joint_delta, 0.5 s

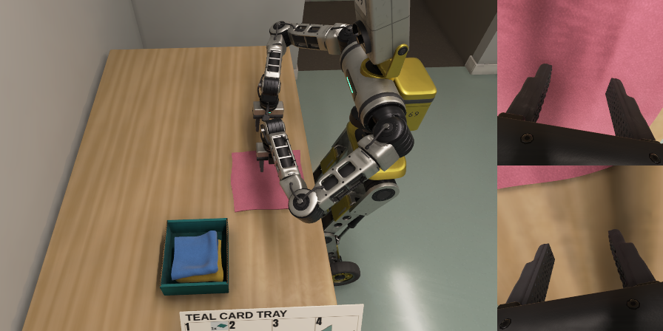R joints 68 44 -89 122 67 -87 -11, 346 -136 73, 5 0 -100, 100 0 5, 56. L joints 56 24 -78 111 60 -97 -9, 345 46 51, 0 0 -100, -100 1 0, 56. Torso joints 435. Base. Camera 484 864 1128, -4 -61 -79, -100 7 0

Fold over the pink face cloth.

R468339485384478498540500 L470687524572511559406500 B500500500
